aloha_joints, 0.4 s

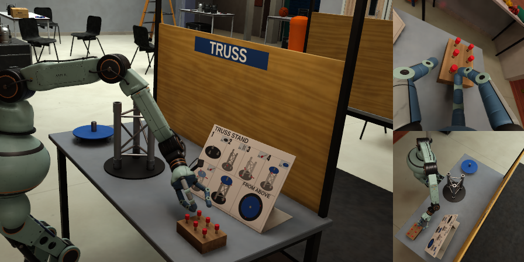R joints 53 65 77 -94 43 -127, 227 -680 796, -32 -80 -50, -93 38 0, 28, tips 0 -52 147, 7 3 148, -6 3 148. Torso joints 258. Base. Camera -683 -1479 1484, 70 63 -33, 68 -73 6
[0.923, 1.139, 1.336, -1.647, 0.751, -2.223, 0.20, 0.000, -0.052, 0.147, 0.007, 0.003, 0.148, -0.006, 0.003, 0.148, 0.258, 0.000, 0.000, 0.000]

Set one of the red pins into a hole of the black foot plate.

[0.940, 1.181, 1.281, -1.651, 0.739, -2.238, 0.07, 0.000, -0.044, 0.147, 0.003, 0.002, 0.146, -0.003, 0.002, 0.147, 0.258, 0.000, 0.000, 0.000]
